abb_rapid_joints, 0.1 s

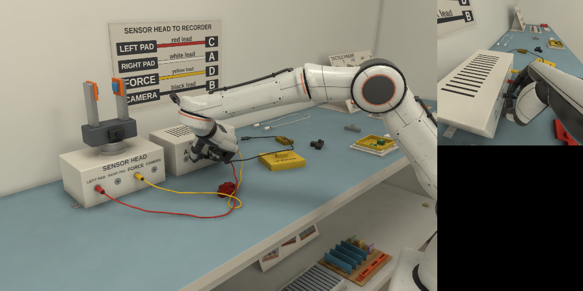R joints -15 33 75 -77 92 122, 770 -19 42, 50 -18 -85, -33 -94 0, 6, tips 24 47 155, 25 86 156, 9 62 102, -14 58 90, -31 56 81. Torso joints 356. Base. Camera 145 871 488, 51 -79 -35, -84 -54 -1
MoveAbsJ [-14.5,32.8,75.1,-76.6,92.1,121.5], vmax, fine, tool0;
g_MoveTo 6.1;
Set_thumb [23.9,46.7,154.6];
Set_index [25.2,86.2,156.5];
Set_middle [8.9,61.9,102.1];
Set_ring [-13.9,57.6,90.2];
Set_little [-30.5,55.9,80.5];
Set_torso [355.7];
Set_base [0.0,0.0,0.0];

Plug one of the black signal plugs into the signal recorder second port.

g_MoveTo 5.6;
Set_thumb [23.9,46.2,154.6];
Set_index [25.1,86.6,156.5];
Set_middle [8.4,62.2,104.4];
Set_ring [-13.9,57.6,94.0];
Set_little [-30.0,55.4,84.4];
Set_base [-0.1,0.0,0.0];
